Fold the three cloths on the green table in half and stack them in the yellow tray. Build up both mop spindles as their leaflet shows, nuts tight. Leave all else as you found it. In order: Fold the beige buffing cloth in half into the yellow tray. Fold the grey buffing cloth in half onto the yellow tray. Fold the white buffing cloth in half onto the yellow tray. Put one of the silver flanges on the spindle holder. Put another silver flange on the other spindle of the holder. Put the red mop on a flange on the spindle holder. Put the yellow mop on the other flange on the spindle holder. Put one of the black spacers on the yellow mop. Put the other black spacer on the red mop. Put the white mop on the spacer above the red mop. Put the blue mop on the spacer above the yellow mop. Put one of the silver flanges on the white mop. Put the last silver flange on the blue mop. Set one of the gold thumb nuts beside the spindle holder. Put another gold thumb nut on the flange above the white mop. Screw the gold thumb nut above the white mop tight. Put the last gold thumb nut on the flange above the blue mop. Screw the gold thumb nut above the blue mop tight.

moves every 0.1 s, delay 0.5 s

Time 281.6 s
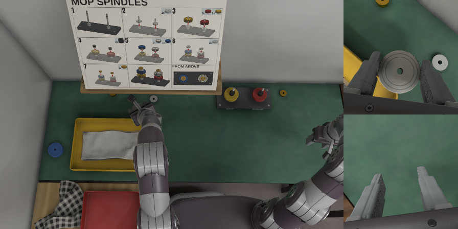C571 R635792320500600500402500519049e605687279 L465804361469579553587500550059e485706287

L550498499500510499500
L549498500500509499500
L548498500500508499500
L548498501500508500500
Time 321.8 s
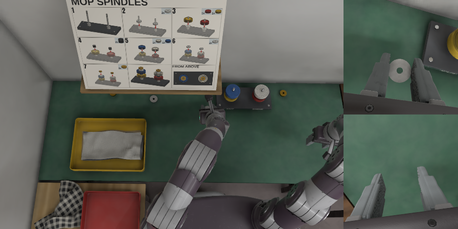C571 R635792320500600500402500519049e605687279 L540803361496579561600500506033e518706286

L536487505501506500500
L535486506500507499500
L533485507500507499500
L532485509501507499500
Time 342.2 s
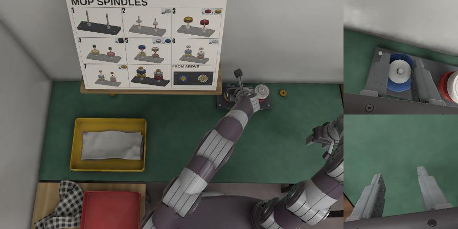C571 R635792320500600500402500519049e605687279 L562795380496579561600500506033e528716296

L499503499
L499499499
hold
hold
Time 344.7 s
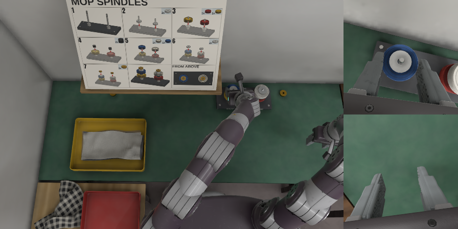C571 R635792320500600500402500519049e605687279 L562794375496579561600500507050e528713293

L474508483499497500500
L468508485499497500500
L463508488500496500500
L460508491500496500500
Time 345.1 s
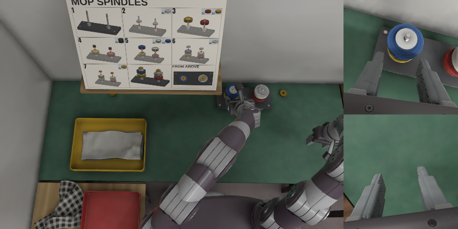C571 R635792320500600500402500519049e605687279 L562796366496579562600500507050e528709288

L457508495500495500500
L455507498500494500500
L454506502500494501500
L453506505500494501497
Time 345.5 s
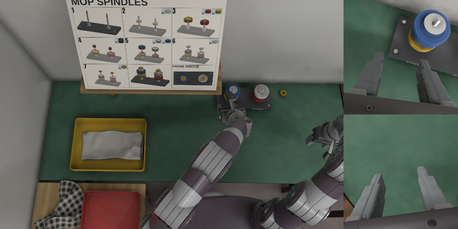C571 R635792320500600500402500519049e605687279 L550800359494579561599500511050e522706285

L452505507500493500497
L451505508500493500500
L452505508500493500500
L452505508500493501500
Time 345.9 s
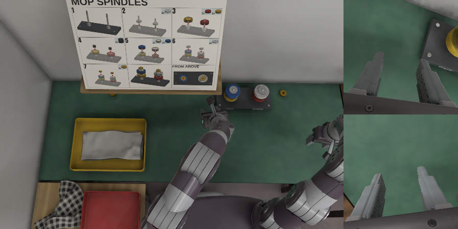C571 R635792320500600500402500519049e605687279 L534803358490579561599499517050e516705284

L452505507500493501500
L452505508500493500500
L454504508500494500500
L455504508501494500500
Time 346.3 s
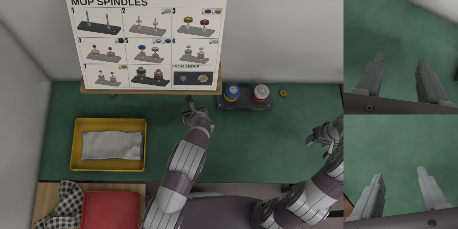C571 R635792320500600500402500519049e605687279 L512806361484579559596499527047e505706287

L459504508501494501500
L461504508500494501500
L464503509500495500500
L466504509500496500500
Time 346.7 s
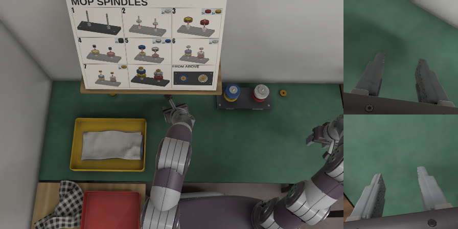C571 R635792320500600500402500519049e605687279 L495808365479579557594500535047e498708290

L466503509501496501500
L467503508501495501500
L468503508501495500500
L468503509500496500500
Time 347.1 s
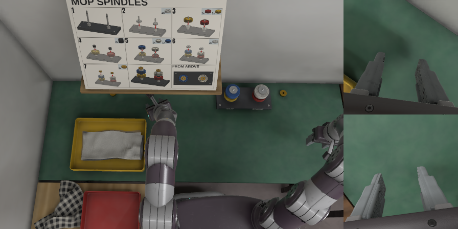C571 R635792320500600500402500519049e605687279 L475811369473579555590500544047e489711294

L469503509500497500500
L471502508500497500500
L473501508
L475501507501498501500
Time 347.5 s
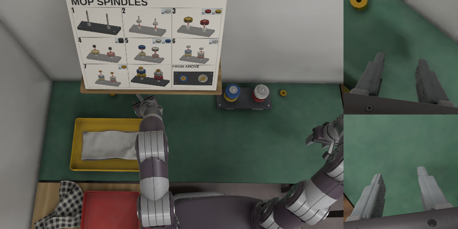C571 R635792320500600500402500519049e605687279 L461812373470579553587500549047e482714298

L477501507
L478501506500498500500
L481500506
L485500504
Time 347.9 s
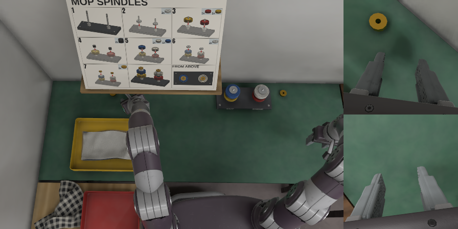C571 R635792320500600500402500519049e605687279 L449814377468579552585500553047e477716301

L489499503
L493499502501499500500
hold
hold
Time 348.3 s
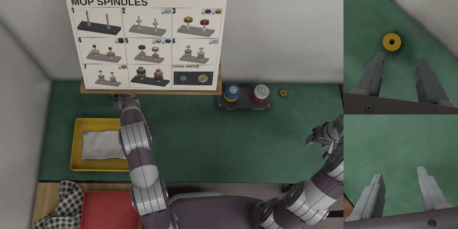C571 R635792320500600500402500519049e605687279 L438815380466579551583500555047e470719305

hold
L500499499
hold
L499500500
